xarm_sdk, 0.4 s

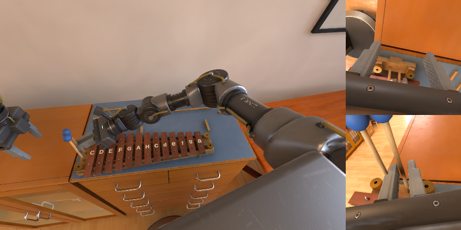R 502 176 1041, -3 97 -25, 100 3 -1, 15. L 515 294 1097, 0 0 -100, 96 -27 0, 70. Base. Camera 122 -29 1522, 60 -25 -76, -39 -92 0
right.set_servo_cartesian([501.6, 176.1, 1041.1, -178.5, -75.6, 90.4])
right.set_gripper_position(119)
left.set_servo_cartesian([515.2, 293.7, 1096.7, -179.9, -0.2, 74.6])
left.set_gripper_position(539)
base.move(0.0, 0.0, 0.0)

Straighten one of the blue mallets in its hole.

right.set_servo_cartesian([503.0, 127.1, 1062.3, -179.4, -75.4, 91.2])
right.set_gripper_position(252)
left.set_servo_cartesian([514.9, 293.2, 1097.0, -179.9, -0.2, 74.6])
